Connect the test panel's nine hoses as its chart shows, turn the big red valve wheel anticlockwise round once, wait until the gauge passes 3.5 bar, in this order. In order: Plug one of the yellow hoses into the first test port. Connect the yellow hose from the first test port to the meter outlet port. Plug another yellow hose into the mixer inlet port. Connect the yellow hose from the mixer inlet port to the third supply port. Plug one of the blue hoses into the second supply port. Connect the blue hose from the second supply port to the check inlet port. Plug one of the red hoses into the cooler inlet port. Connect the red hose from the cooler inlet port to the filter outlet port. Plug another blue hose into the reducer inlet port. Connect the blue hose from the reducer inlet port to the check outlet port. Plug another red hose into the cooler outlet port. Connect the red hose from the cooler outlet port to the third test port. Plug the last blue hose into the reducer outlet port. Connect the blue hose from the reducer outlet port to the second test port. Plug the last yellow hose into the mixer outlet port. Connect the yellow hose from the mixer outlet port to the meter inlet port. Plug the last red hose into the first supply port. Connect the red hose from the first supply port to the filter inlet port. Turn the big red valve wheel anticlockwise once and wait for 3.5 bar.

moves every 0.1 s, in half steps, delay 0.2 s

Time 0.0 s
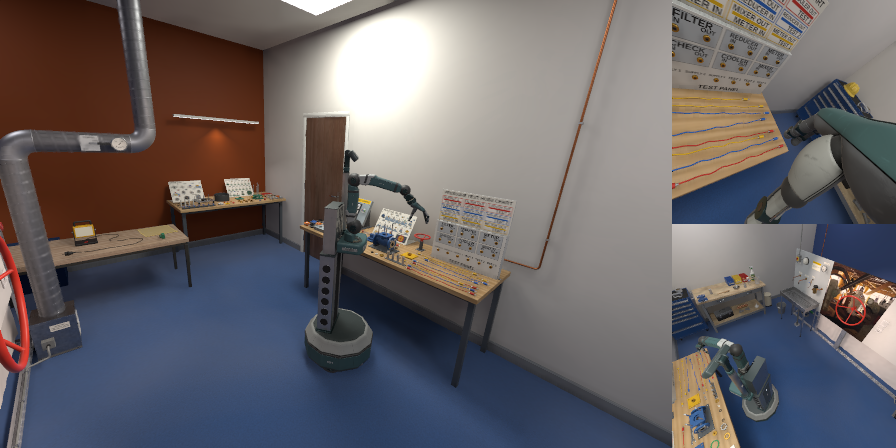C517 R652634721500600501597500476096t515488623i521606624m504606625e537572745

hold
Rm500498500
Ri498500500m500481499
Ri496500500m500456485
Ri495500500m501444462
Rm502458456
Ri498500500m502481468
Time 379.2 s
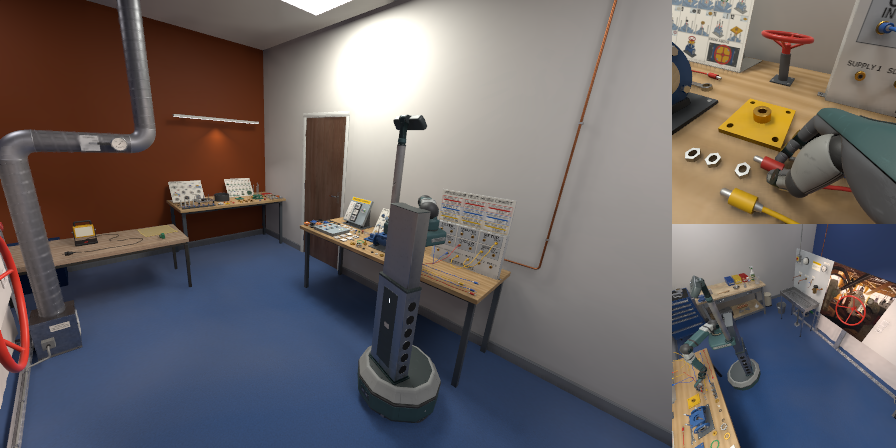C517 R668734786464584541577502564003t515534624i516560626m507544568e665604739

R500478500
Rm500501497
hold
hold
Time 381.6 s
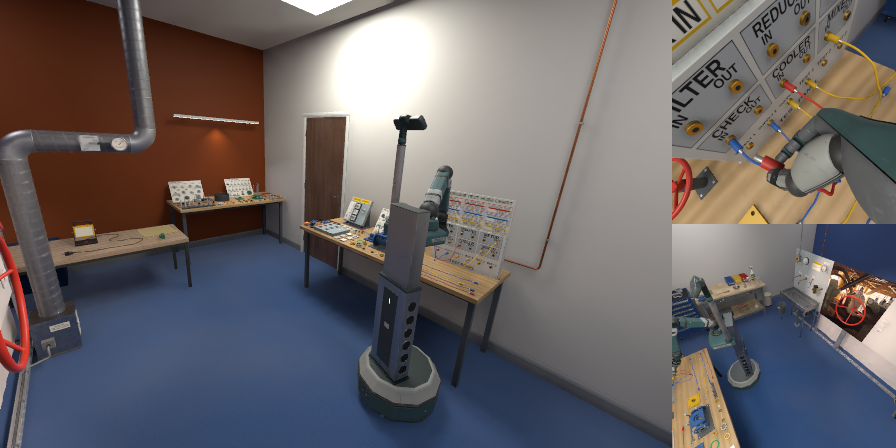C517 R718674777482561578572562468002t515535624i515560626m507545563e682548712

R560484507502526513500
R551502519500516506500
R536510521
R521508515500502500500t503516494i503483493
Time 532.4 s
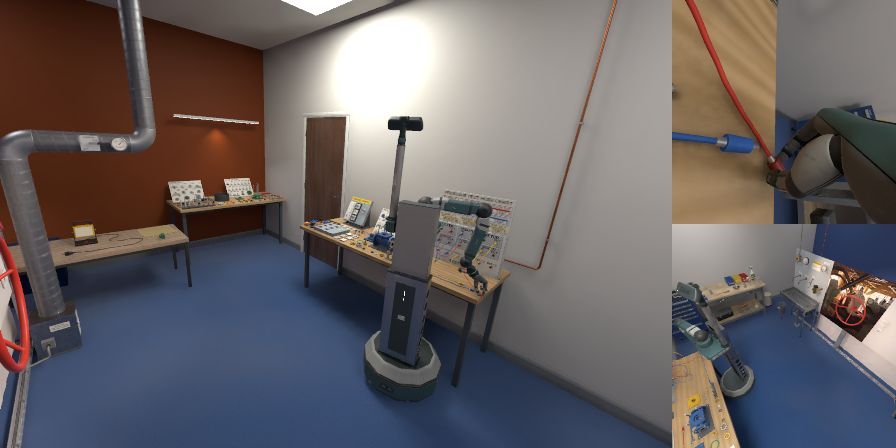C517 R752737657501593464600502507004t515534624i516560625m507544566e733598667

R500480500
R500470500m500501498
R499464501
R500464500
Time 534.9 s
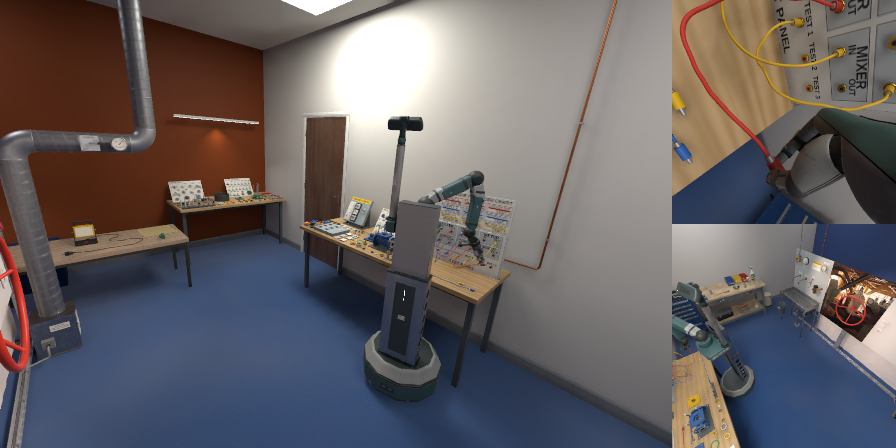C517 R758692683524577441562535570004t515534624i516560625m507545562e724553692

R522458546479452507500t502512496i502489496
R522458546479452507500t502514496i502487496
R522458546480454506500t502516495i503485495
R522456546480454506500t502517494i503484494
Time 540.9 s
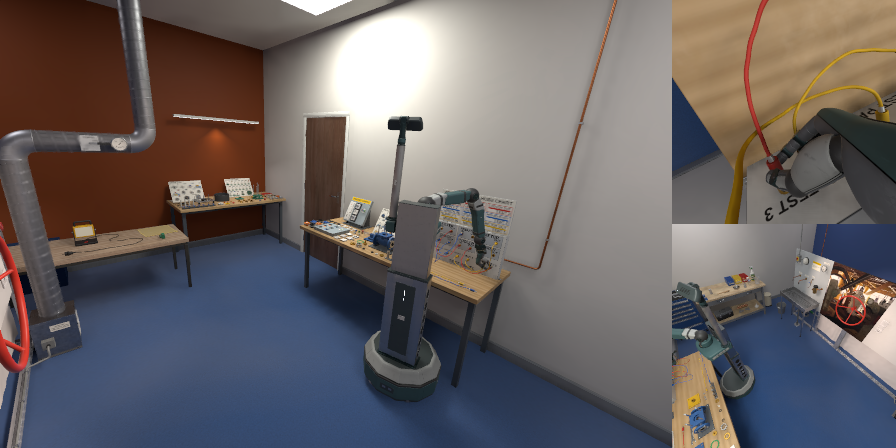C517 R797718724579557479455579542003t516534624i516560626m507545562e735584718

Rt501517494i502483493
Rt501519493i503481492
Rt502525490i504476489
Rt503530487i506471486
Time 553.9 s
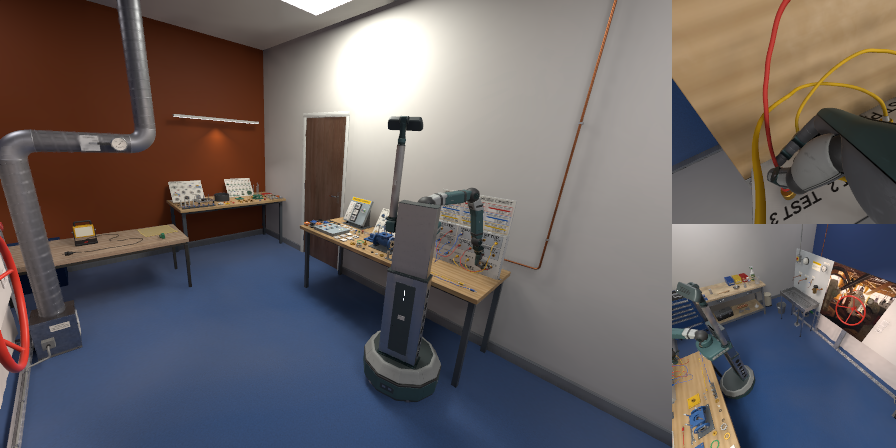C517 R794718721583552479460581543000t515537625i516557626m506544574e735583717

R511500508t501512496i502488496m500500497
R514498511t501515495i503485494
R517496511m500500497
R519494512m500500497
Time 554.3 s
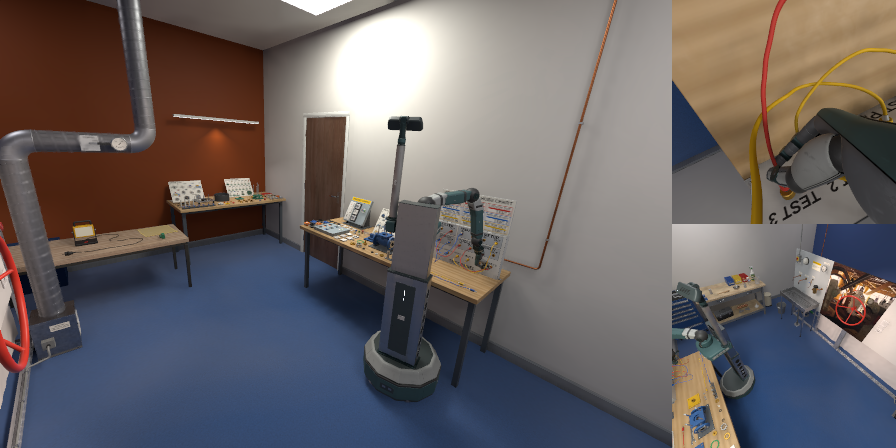C517 R794718722582553479460581543000t517538624i517555626m506544573e735584717

R520494511m500500497
R520494511m500500497
R521494512
Rm500500497
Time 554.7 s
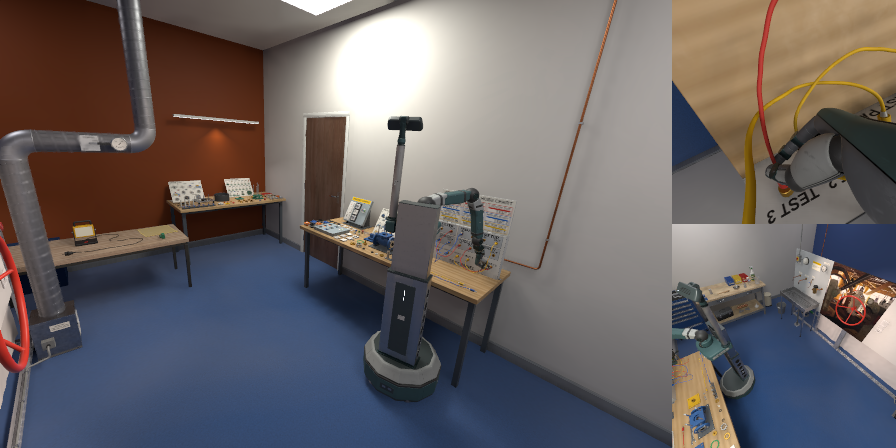C517 R795718722582553479459580543000t519539624i518556626m506544569e735584718

R519494512
R514494508
Rm500500497
hold
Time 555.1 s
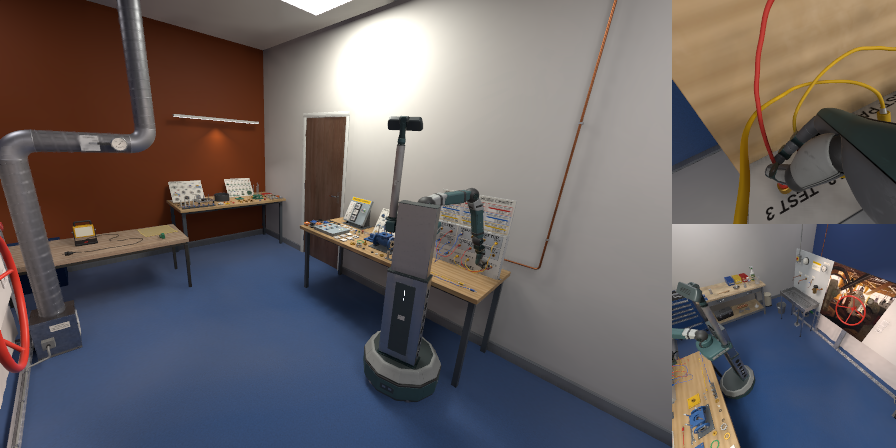C517 R796718723582553479459580543000t520539624i518556626m506544566e735584718

hold
hold
R510494504t497511496i501487495m500501500
R506494500t496501499i500496498m500500504
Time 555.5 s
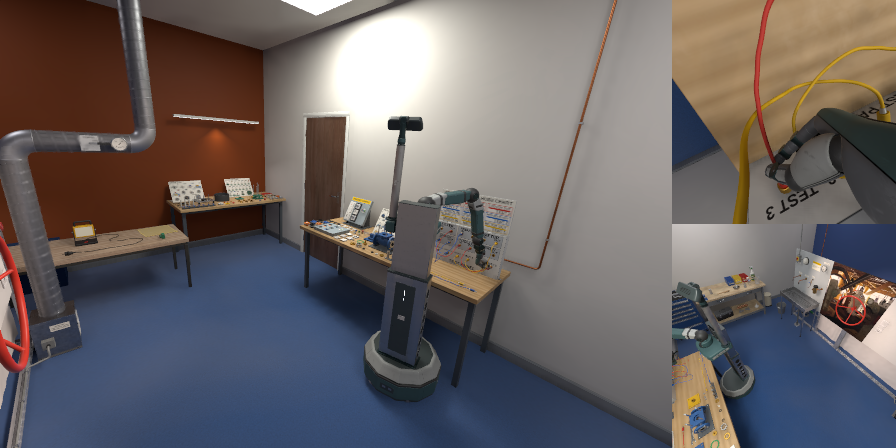C517 R796718723582553479459580543000t520539624i518557626m506544563e735584718

R501496499t496491500i499506499m500501508
R497496497t496487500i498509499
R494496497t497486500i498510499m500500508
R490496496t499493501i497507500m500499507
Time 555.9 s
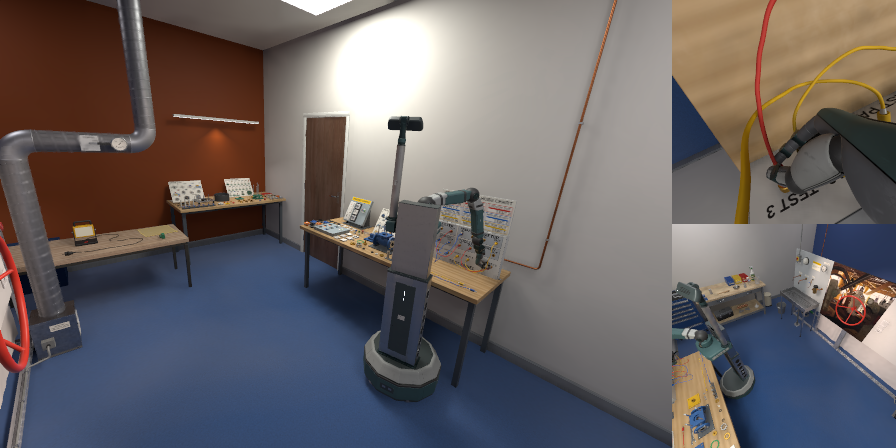C517 R796717723583552479460581543001t517536624i518560626m507544568e735583718

R484492496t500498500i499502500m499499506
R473486502
R451480519500496500500m500500499
R434474528501494501500
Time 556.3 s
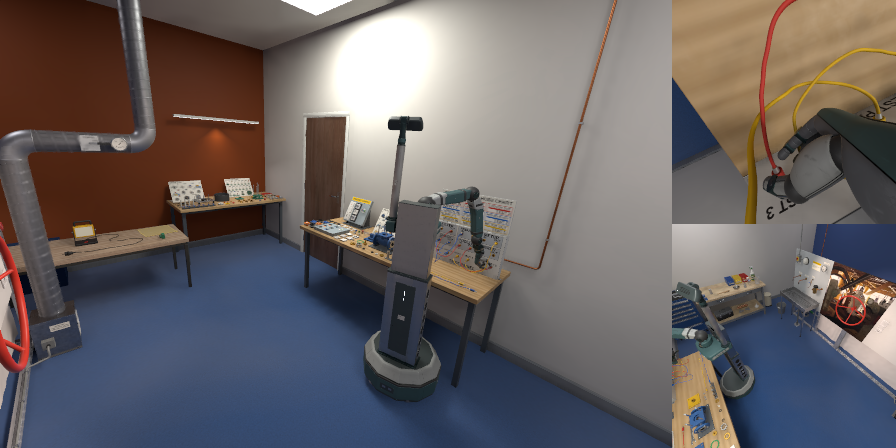C517 R793716722583552479460581543014t515526624i515568625m506543577e735581717

R442468508
R459462485500502500500m500500499
R476440479m500500499
R487414485500502500500
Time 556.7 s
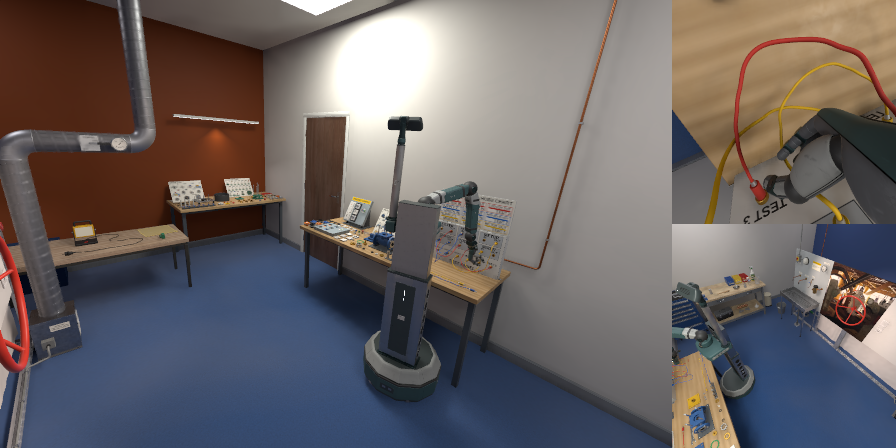C517 R781709725583553482459580543014t515527624i516567625m506544575e732573720

R494394494
R500384497
R503380497
R503380497501502501500
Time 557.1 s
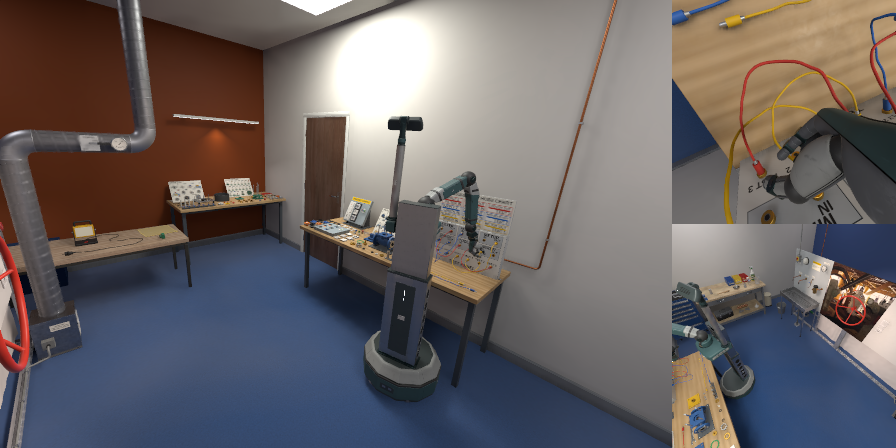C517 R778686722583552481459580543013t515527624i516567625m506544574e721551716

R501380496503508500500
R498384493506514500500
R497412489513528501500
R494446483518542501500
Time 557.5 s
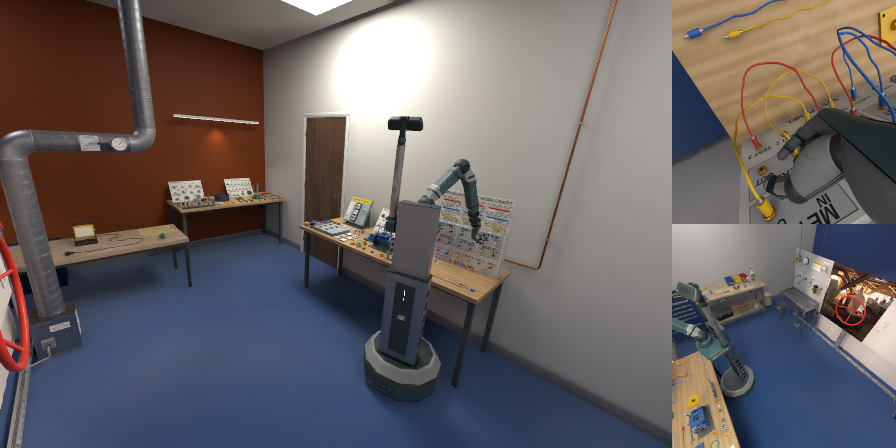C517 R778664722582553479461580546013t515527624i516567625m506544574e708537713

R495470482521548501500
R495480482523548500500
R494484480523548500500
R493486482524548501500
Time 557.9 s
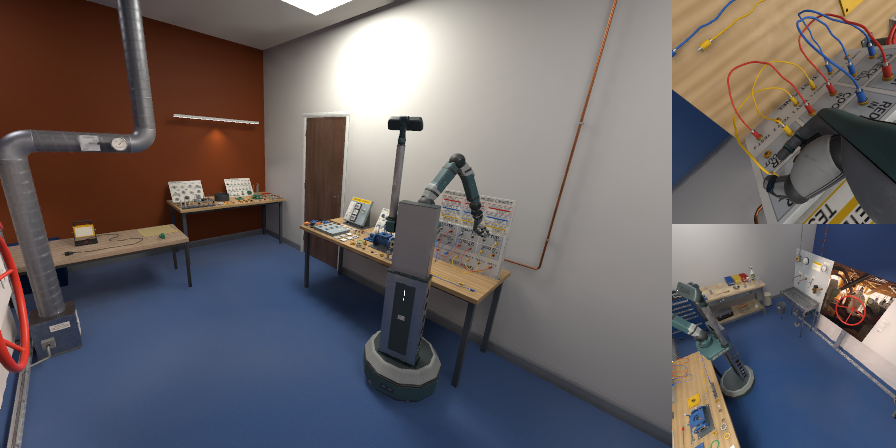C517 R776653718572558463478571567013t515527624i516567625m506544574e697529709

R493486482524546501500
R495484482523546500500
R494484480523546500500
R494484480524546501500
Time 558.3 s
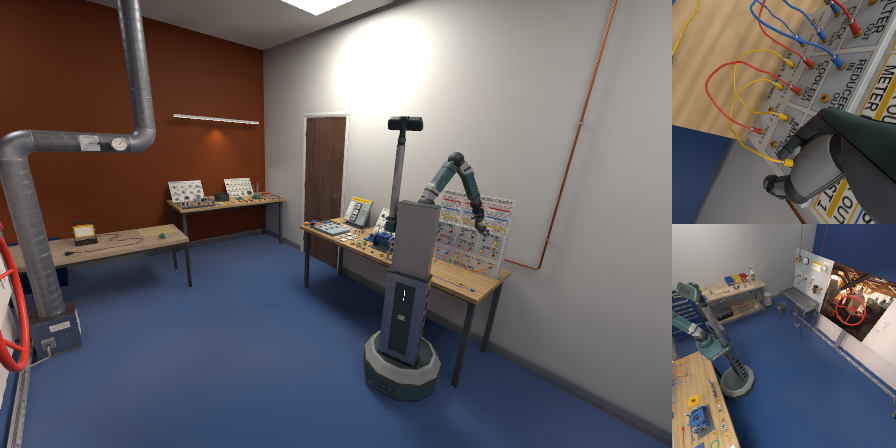C517 R773649713554567449508556583013t515527624i516567625m506544574e693526707

R494486480525546500500
R494486480524546498500
R494486480524546498500
R493486479525546500500
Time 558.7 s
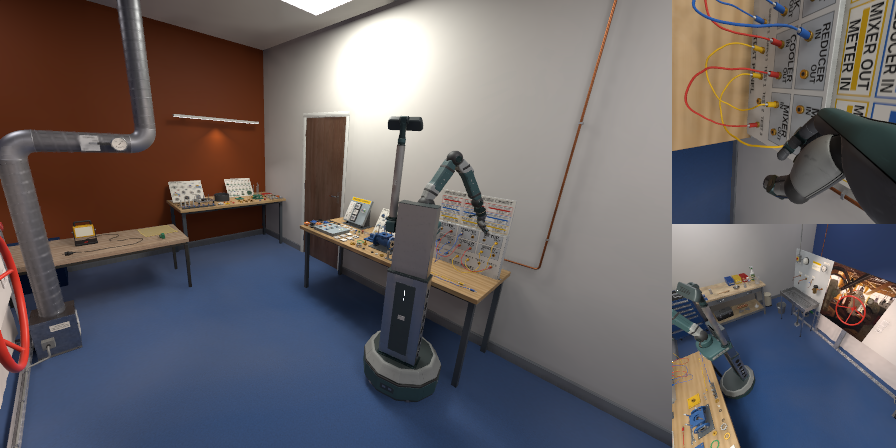C517 R772647709538575446535542584013t515527624i516567625m506544574e691525705

R494484477524546498500
R494484477524546498500
R494486477524546498500
R493486479525546497500
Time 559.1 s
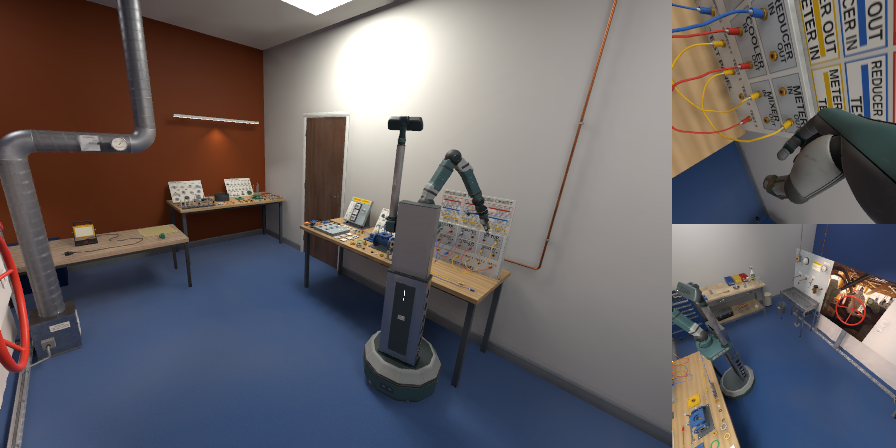C517 R770644705521585452563526573013t515527624i516567625m506544574e687523702

R491486478525544497500
R494488477523540497500
R494490480520534497500
R495492485516528498500
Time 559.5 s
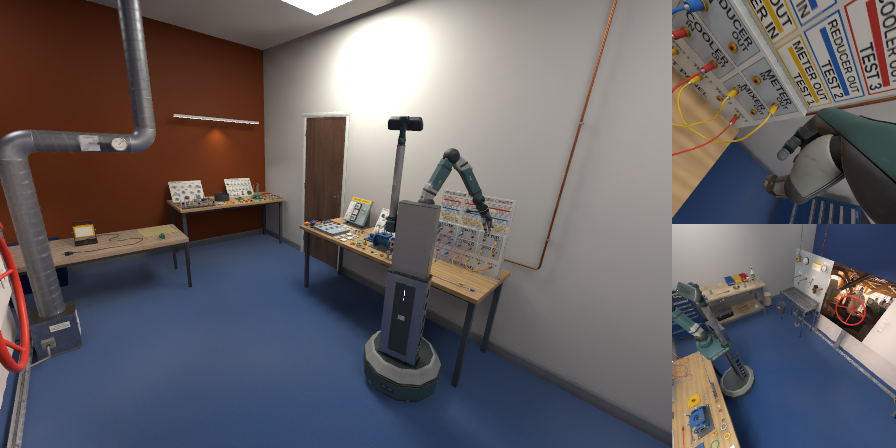C517 R767641701507594466587511548013t515527624i516567625m506544574e682521700

R497494489511520500500
R497496492507514498500
hold
hold
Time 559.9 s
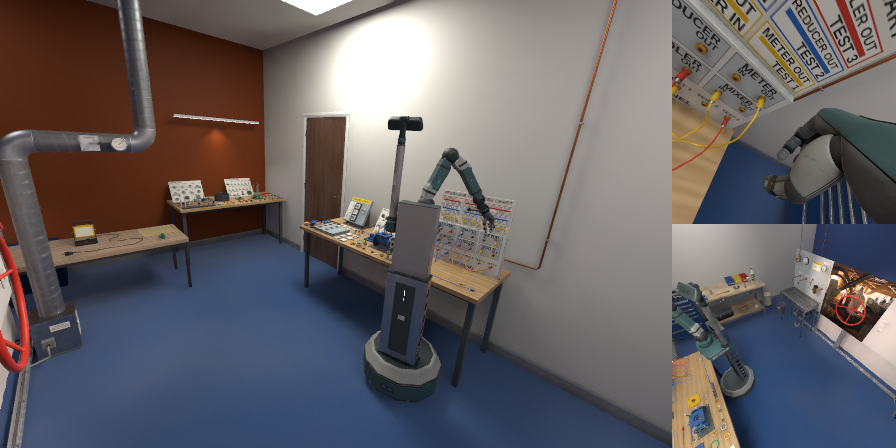C517 R766640699503596474593507535013t515527624i516567625m506544574e681520699

R501500499500500500500
hold
B499500501
B492500508
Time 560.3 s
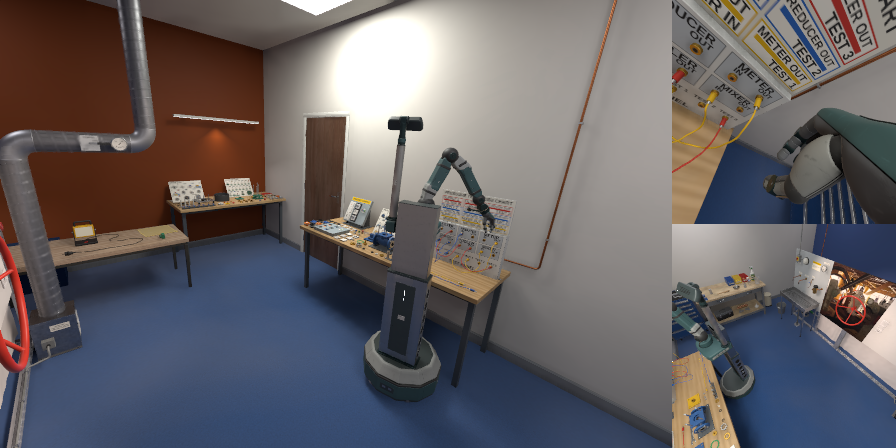C517 R766640698503597474594506533013t515527624i516567625m506544574e680520699

B478500521
R496498496 B463499540
R494496494 B452497556
R496498499 B446496562
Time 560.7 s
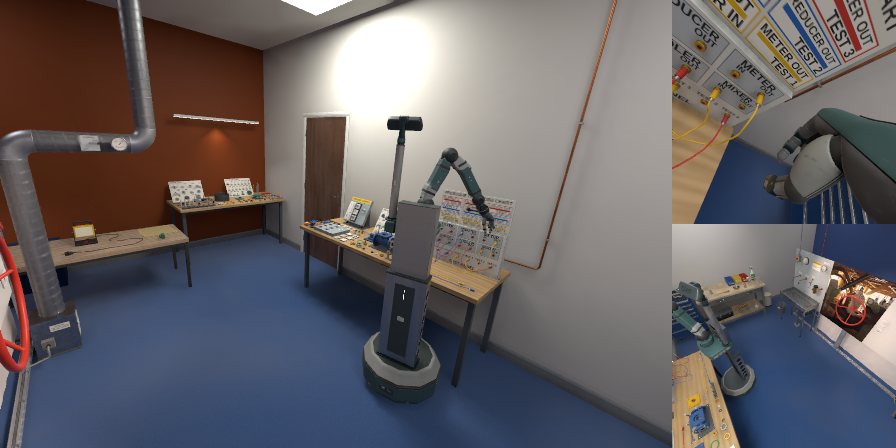C517 R761640696504597474593506537013t515527624i516567625m506544574e675520693

B444496561
R501502501 B448496556
B457496547
B470497533
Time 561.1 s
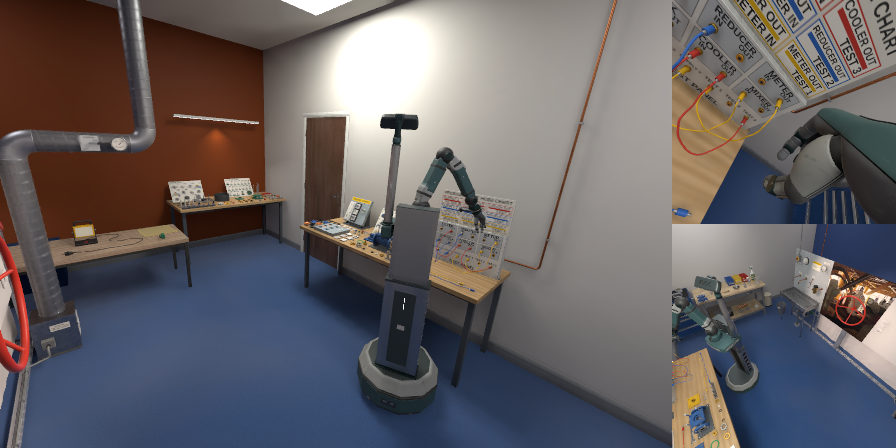C517 R748640694508597475586506550013t515527624i516567625m506544574e665520681

R503502506 B485498515
R504502504
hold
hold
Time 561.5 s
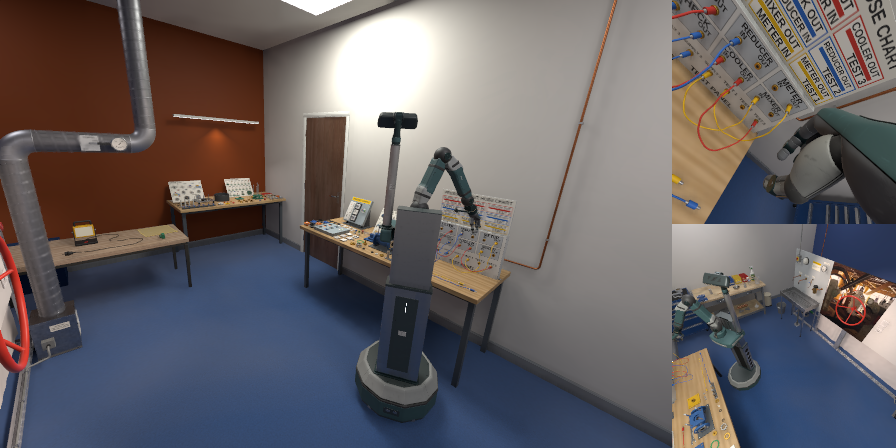C517 R741640693510597476582506557013t515527624i516567625m506544574e658520671

hold
hold
hold
hold
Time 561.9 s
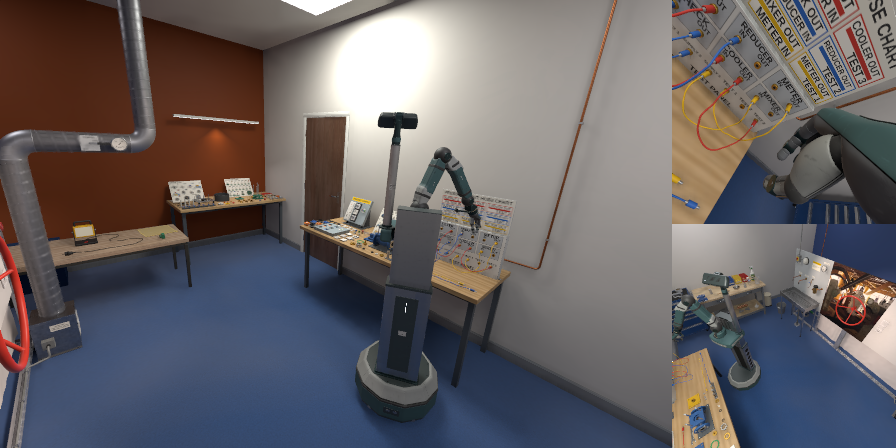C517 R741640693510597476582506557013t515527624i516567625m506544574e658520671

hold
R489508506503500500500 B500500500
R479520516504500501500
R468532527507502501500
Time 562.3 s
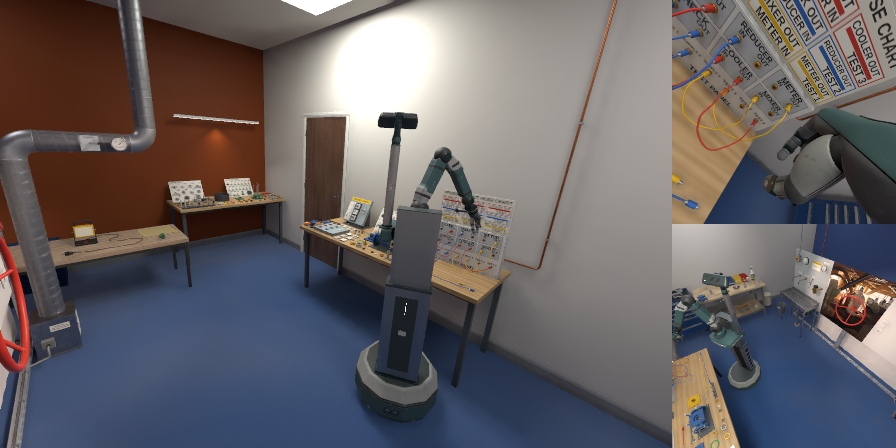C517 R741640693510597476582506557013t515527624i516567625m506544574e658520671

R460542539510502501500
R454558556511500503500
R452570570516500504500
R449572579517500505500
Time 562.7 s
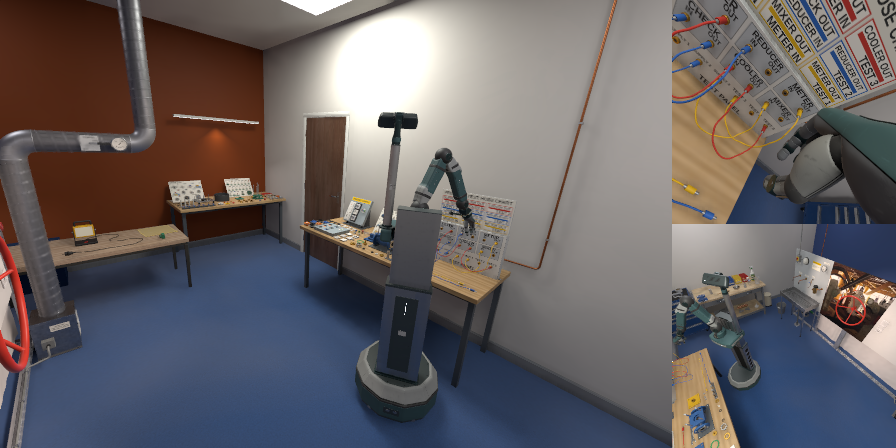C517 R734648700508598482583503556013t515527624i516567625m506544574e660521673

R443572582517498505500
R435570579517496505500
R426570576516494507500
R422568572514494508500
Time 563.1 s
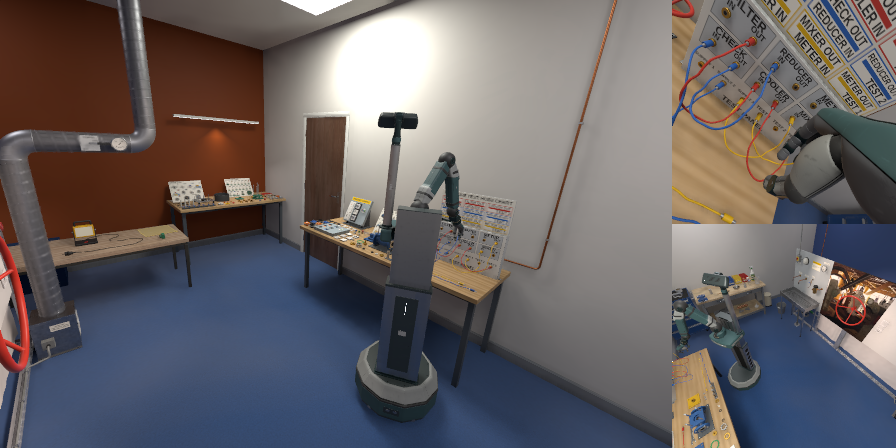C517 R722664716505600493582500557013t515527624i516567625m506544574e670527684

R419568569514494508500
R416566567514492508500
R413566564514492508500
R409566560513490510500
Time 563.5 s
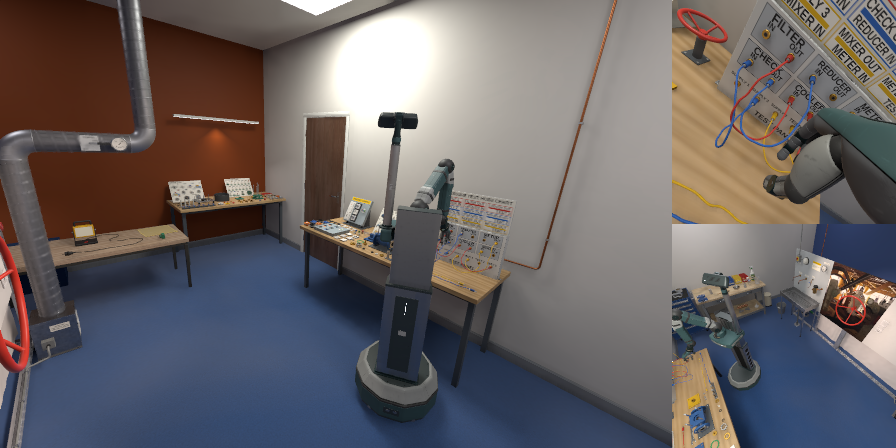C517 R706679731499600503579499561013t515527624i516567625m506544574e677537700

R405566553513490510500
R402566544512490511500
R399566536512490511500
R397566529512490514500
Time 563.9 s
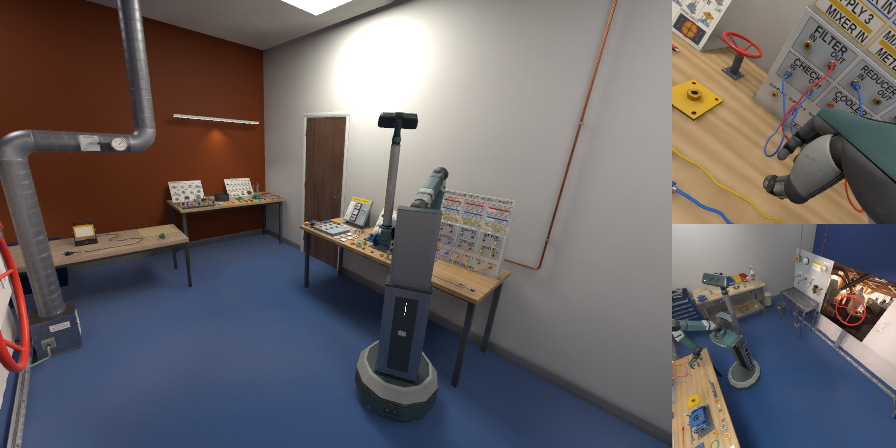C517 R686693742491599512575498566013t515527624i516567625m506544574e677552718

R401568527512492514500
R414572534509492514500
R430574538507492513500
R454570528
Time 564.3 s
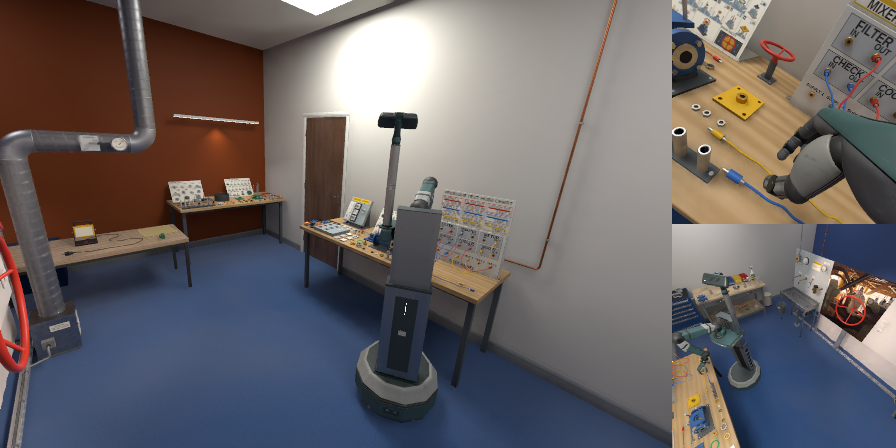C517 R665708749481596518570500571013t515527624i516567625m506544574e669570735

R478562515503498503500
R492548506501500501500
R499532501
R500516500
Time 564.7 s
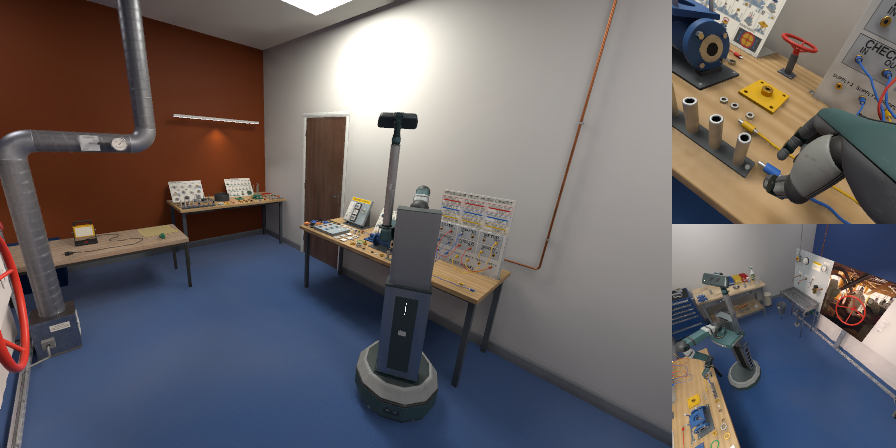C517 R657722754476595520568502573013t515527624i516567625m506544574e661587744

hold
hold
hold
hold
R507508504501504501500
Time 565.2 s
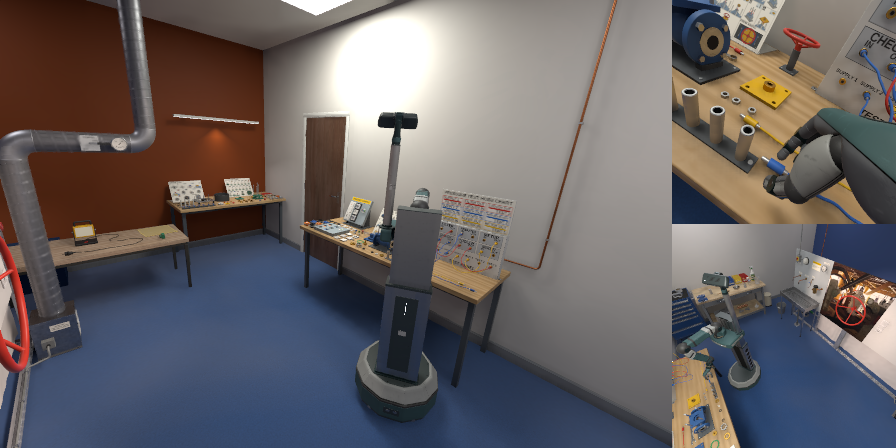C517 R656725754475595520568502573013t515527624i516567625m506544574e661592744

R516518510503508503500
R523528514504510504500
R526534514504512504500
R521534510503510503500
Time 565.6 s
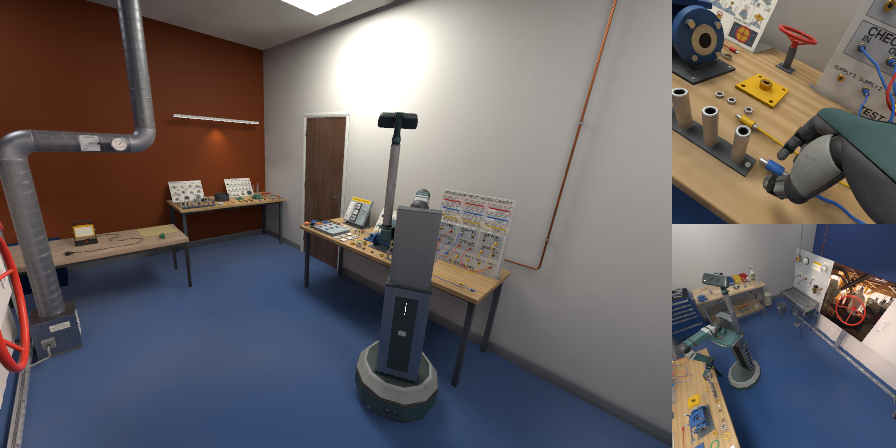C517 R658728755475594523571502571013t515527624i516567625m506544574e662594744

R514532505501506501500
R507526501
R503516500
R503508500
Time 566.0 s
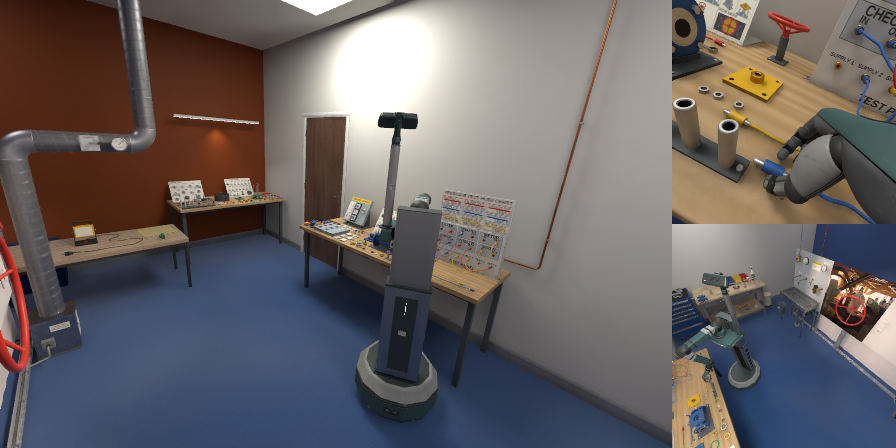C517 R662735758474593526575502566013t515527624i516567625m506544574e665601744

hold
hold
Rt500504500i499497500
hold
hold
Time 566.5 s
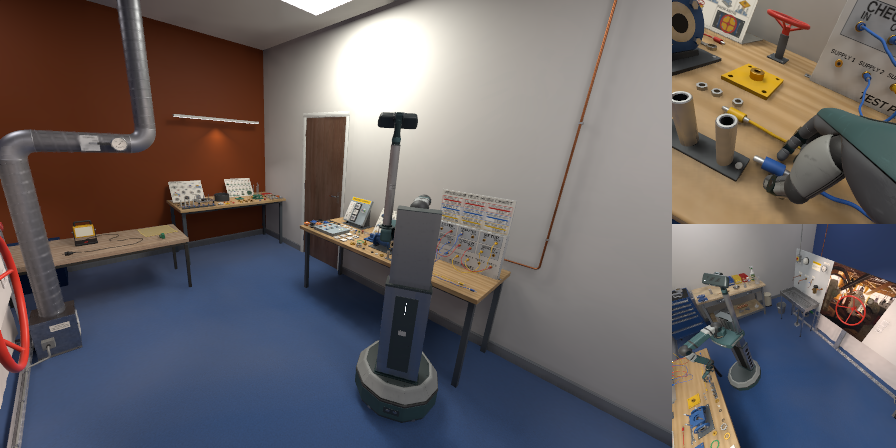C517 R663737758475593526575502566013t515527624i516566625m506544574e665603743

Rt500503500i500496500
Rt499503500i500496500
Ri500496500
Rt500503500i501495500
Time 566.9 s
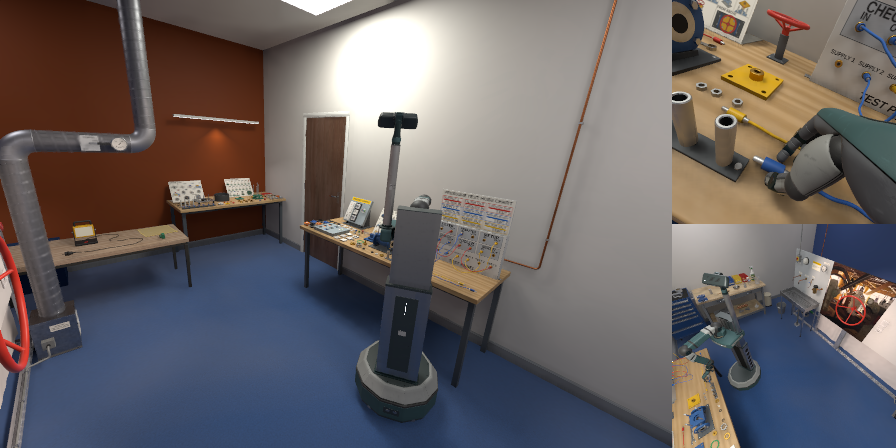C517 R663737758475593527575501566008t516531624i515564625m506544574e665603743

Rt500504500i501495500
Rt500499500i500498500
Rt501506498i501492497m500500499
Rt501513495i502485494m500500497
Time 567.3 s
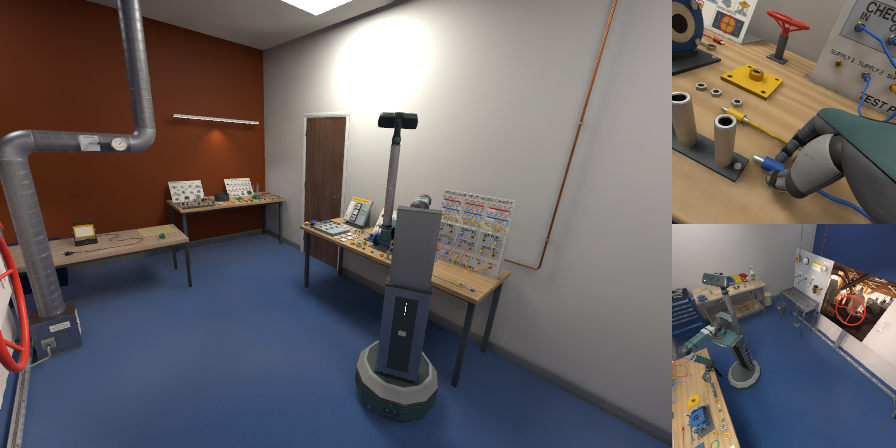C517 R663737758475593527575501566004t515533624i516561626m506544574e665603743

Rt502519493i503481492
Rt502519493i503483493m500500497
Rm500500497
Rt502517495i503485495m500500497
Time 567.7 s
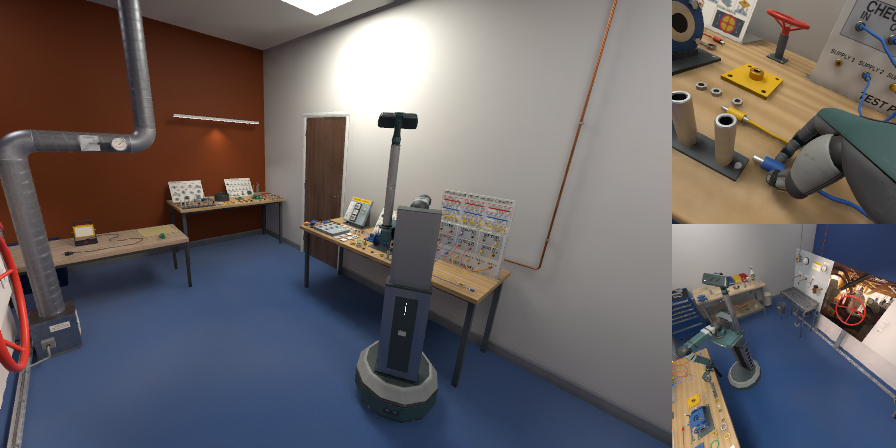C517 R663737758475593526575502566003t515534624i516559625m506544572e665603743

Rt502518494i503483494m500500497
Rm500500497
R500500500i502482493m500500497
R500498500m500500497
R500496500t501515495i502485495m500500497
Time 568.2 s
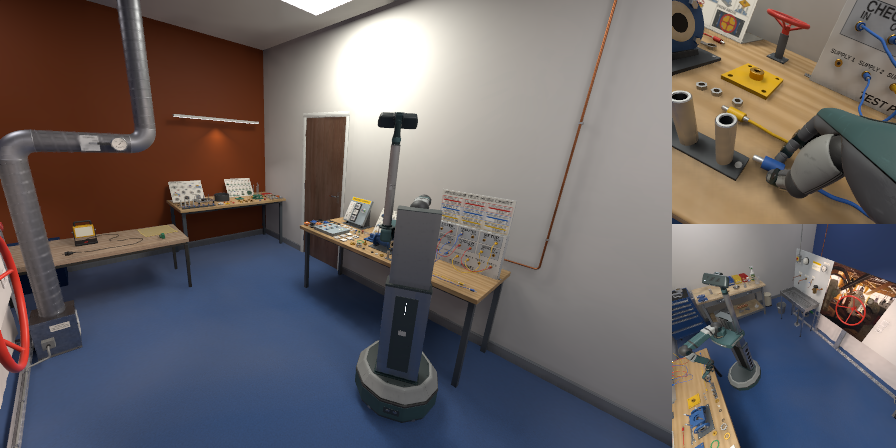C517 R663737757475593526575502566002t515534624i516559625m507544568e665603743

R500490500t501509497i502491497m500500497
R500480500t500507498i501493498m500501498
R500470500t501507498m500501498
R500464500
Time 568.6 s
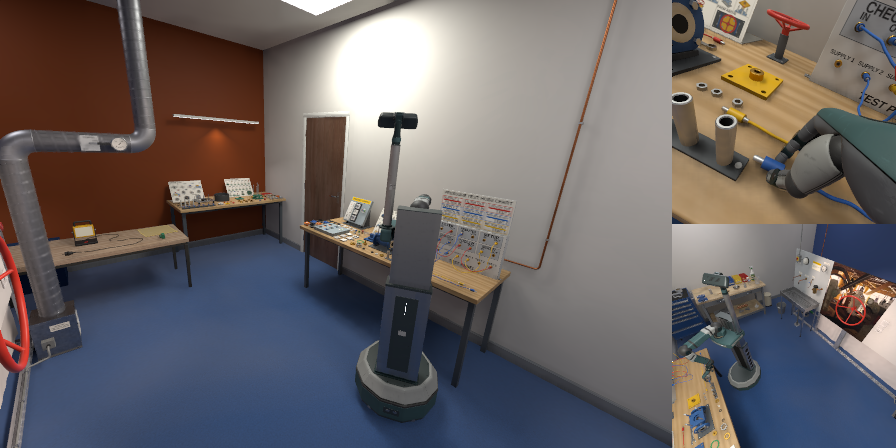C517 R663735757475593526575502566003t515534624i516560625m507544564e665601743

R500464503
R499478501
hold
hold
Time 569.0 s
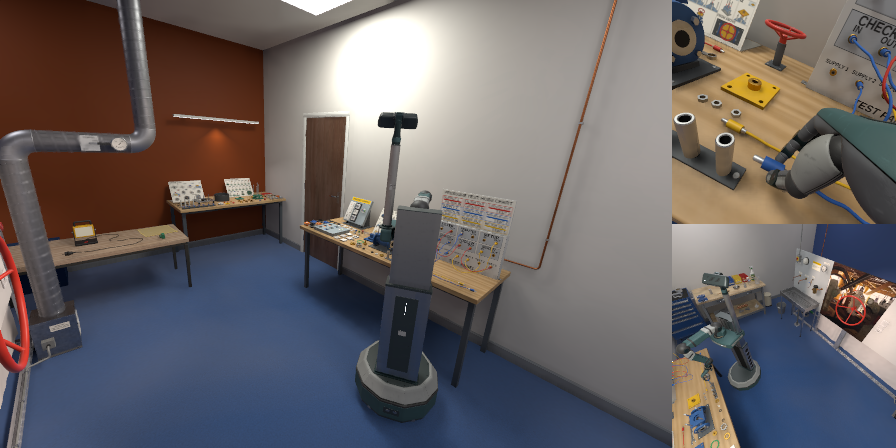C517 R663728758475593526575502566004t515534624i516560625m507545562e665595743

hold
hold
hold
R507486498501504501500
R516470498500508503500
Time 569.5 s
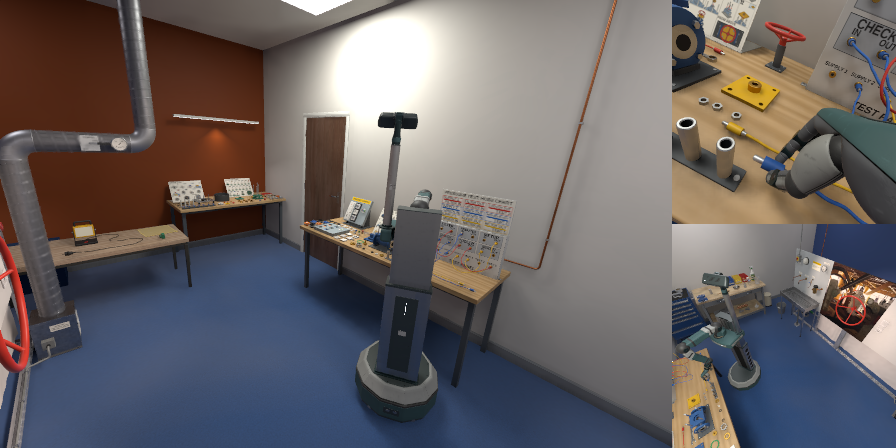C517 R662728758475593526575502566004t515534624i516560625m507545562e665594743

R524454495500512506500
R531440494499516507500
R541422492497520509500
R549410492497526511500t501509497i502492497
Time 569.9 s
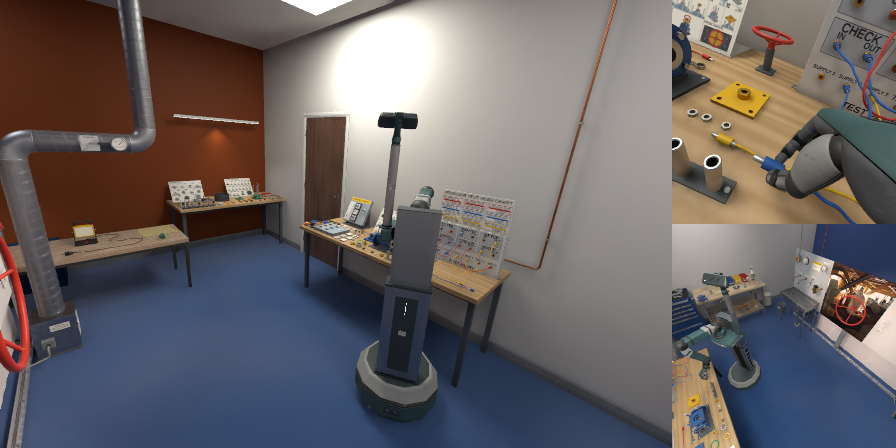C517 R666720757474592528580504560004t515534624i516560625m507545562e667588741

R561408489499532513500
R572414486499536516500t501511497i502490497
R585426484499542518500t501513496i501488496
R596436484498546520500t501515495i501486495
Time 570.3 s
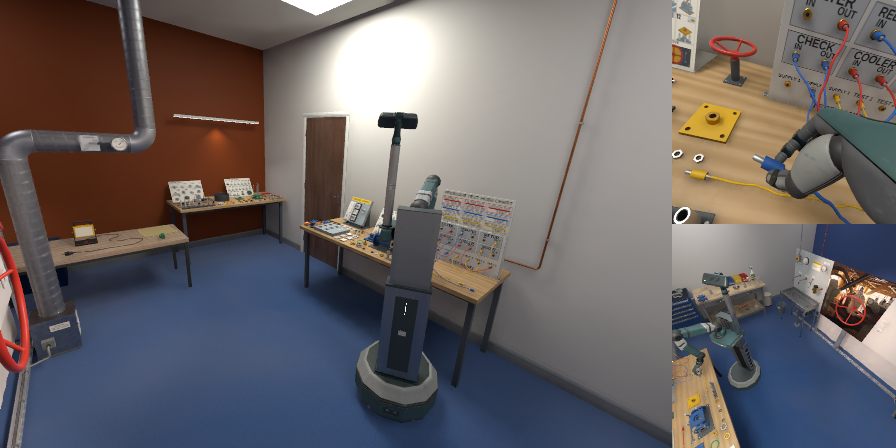C517 R678701755472590533590512542004t515534624i516560625m507545562e672566732

R603442483499548521500t501516495i502484494
R604444481500548520500t502518494i503482493
R603446480500548520500
R604446478500546520500
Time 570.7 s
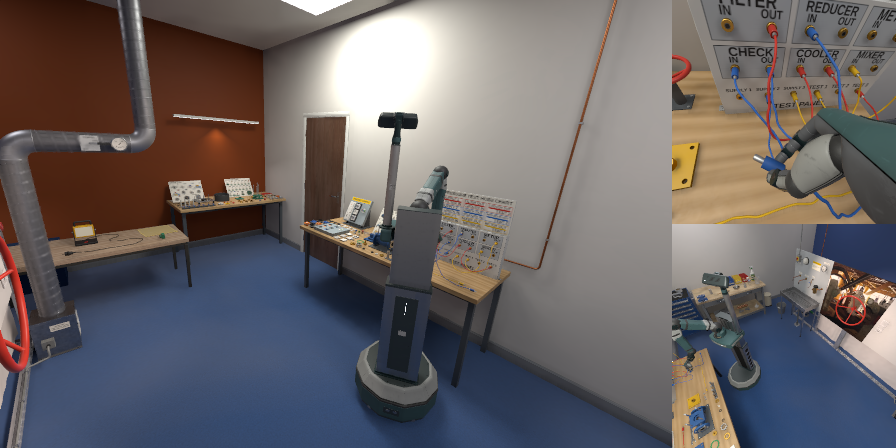C517 R698687753471586543596527509003t515535624i516560625m507545562e676549716

R606446480502546518500
R606444480502544518500
R603444480500544517500
R603448480502544516500
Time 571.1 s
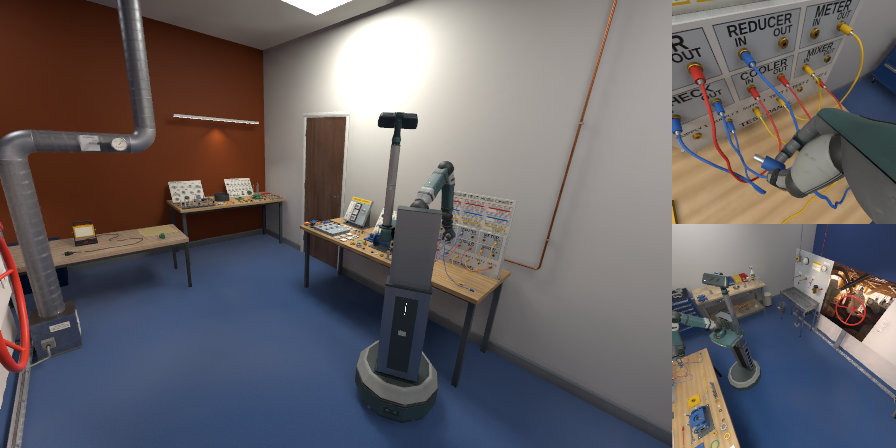C517 R720674750476581553588541477002t515535624i516560625m507545562e679541704

R604460478502544516500
R609474480502544518500
R604500484502540516500
R595522491502532513500
